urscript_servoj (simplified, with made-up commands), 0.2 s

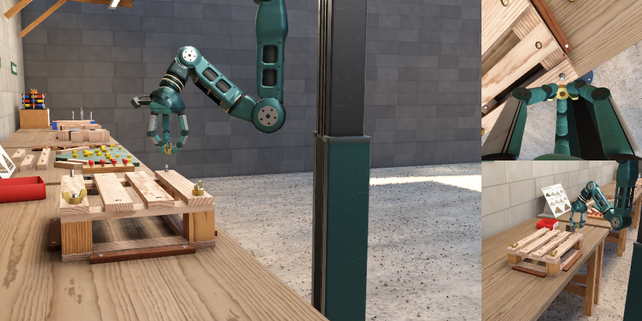R joints 8 -7 138 31 -101 144, 344 20 169, 0 0 -100, -74 -68 0, 18, tips 0 -16 152, 15 9 152, -16 9 152. Torso joints 812. Base. Camera 173 1365 306, -2 -99 -13, -100 2 0
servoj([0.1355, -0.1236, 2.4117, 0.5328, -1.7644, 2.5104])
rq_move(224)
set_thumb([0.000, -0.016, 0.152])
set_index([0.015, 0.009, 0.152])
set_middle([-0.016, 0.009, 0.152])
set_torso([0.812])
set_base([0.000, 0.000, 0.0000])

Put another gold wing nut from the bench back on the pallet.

servoj([0.1439, -0.1280, 2.3529, 0.5360, -1.7171, 2.4663])
rq_move(250)
set_thumb([0.000, -0.005, 0.147])
set_index([0.000, 0.000, 0.144])
set_middle([-0.002, 0.001, 0.145])
set_base([0.000, 0.000, 0.0001])
